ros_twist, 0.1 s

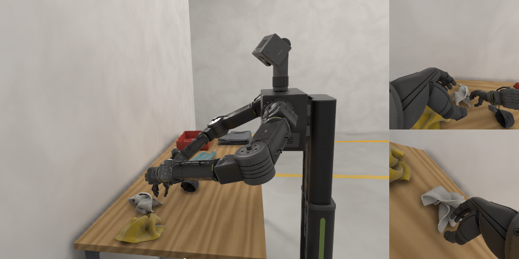R 622 3 54, 5 0 -100, 99 11 5, 28, tips 12 19 104, 18 59 105, 3 60 105, -11 60 102, -23 62 92. L 529 241 261, 0 -87 -50, -100 0 0, 52, tips 12 -7 104, 18 -72 105, 3 -71 105, -11 -71 102, -23 -74 92. Base. Camera 168 1248 676, 20 -95 -22, -98 -19 -6

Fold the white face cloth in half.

right_twist: {linear: {x: -0.001, y: -0.001, z: -0.058}, angular: {x: 0.00, y: 0.00, z: 0.00}}
right_gripper: {position: 0.028}
right_thumb: {thumb_x: 0.000, thumb_y: 0.000, thumb_z: 0.000}
right_index: {index_x: 0.000, index_y: 0.000, index_z: 0.000}
right_middle: {middle_x: 0.000, middle_y: 0.000, middle_z: 0.000}
right_ring: {ring_x: 0.000, ring_y: 0.000, ring_z: 0.000}
right_little: {little_x: 0.000, little_y: 0.000, little_z: 0.000}
left_twist: {linear: {x: 0.000, y: 0.000, z: 0.000}, angular: {x: 0.00, y: 0.00, z: 0.00}}
left_gripper: {position: 0.052}
left_thumb: {thumb_x: 0.000, thumb_y: 0.000, thumb_z: 0.000}
left_index: {index_x: 0.000, index_y: 0.000, index_z: 0.000}
left_middle: {middle_x: 0.000, middle_y: 0.000, middle_z: 0.000}
left_ring: {ring_x: 0.000, ring_y: 0.000, ring_z: 0.000}
left_little: {little_x: 0.000, little_y: 0.000, little_z: 0.000}
cmd_vel: {linear: {x: 0.000, y: 0.000}, angular: {z: 0.00}}
